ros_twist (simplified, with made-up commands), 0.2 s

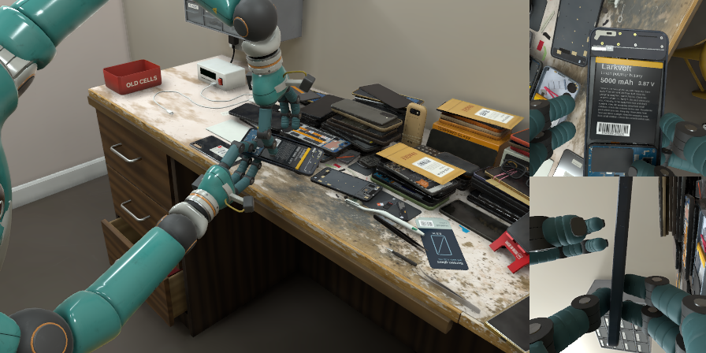R 445 397 109, 39 88 27, 6 26 -96, 2, tips 0 -11 145, 12 10 146, -12 7 145. L 502 404 145, 17 19 -97, -25 -94 -23, 67, tips 0 42 145, 12 -41 147, -12 -41 146. Camera 614 -433 560, -15 84 -52, 99 17 0

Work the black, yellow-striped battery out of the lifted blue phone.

right_twist: {linear: {x: 0.000, y: 0.000, z: 0.000}, angular: {x: 0.00, y: 0.00, z: 0.00}}
right_gripper: {position: 0.000}
right_thumb: {thumb_x: 0.000, thumb_y: 0.000, thumb_z: 0.000}
right_index: {index_x: 0.000, index_y: 0.000, index_z: 0.000}
right_middle: {middle_x: 0.000, middle_y: 0.000, middle_z: 0.000}
left_twist: {linear: {x: 0.034, y: -0.011, z: 0.002}, angular: {x: -0.11, y: -0.24, z: -0.09}}
left_gripper: {position: 0.067}
left_thumb: {thumb_x: 0.000, thumb_y: 0.000, thumb_z: 0.000}
left_index: {index_x: 0.000, index_y: 0.000, index_z: 0.000}
left_middle: {middle_x: 0.000, middle_y: 0.000, middle_z: 0.000}
